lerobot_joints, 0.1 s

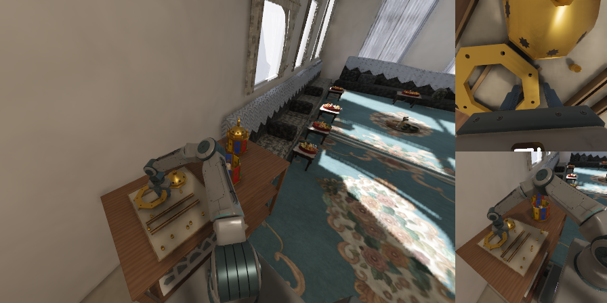R joints -146 -74 -122 85 -68 61 85, 645 17 32, 0 -1 -100, -70 -71 1, 50. Torso joints 531. Base. Camera -13 121 795, 58 -54 -61, -68 -74 1
{"j1.pos": -146.1, "j2.pos": -73.8, "j3.pos": -121.8, "j4.pos": 85.0, "j5.pos": -67.7, "j6.pos": 61.0, "j7.pos": 85.3, "grip.pos": 45, "t1.pos": 531.0, "forward.pos": 0.0, "left.pos": 0.0, "turn_left.pos": 0.0}

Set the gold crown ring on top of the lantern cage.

{"j1.pos": -146.0, "j2.pos": -73.6, "j3.pos": -121.8, "j4.pos": 85.3, "j5.pos": -67.8, "j6.pos": 60.9, "j7.pos": 85.5, "grip.pos": 9, "t1.pos": 531.0, "forward.pos": 0.0, "left.pos": 0.0, "turn_left.pos": 0.0}
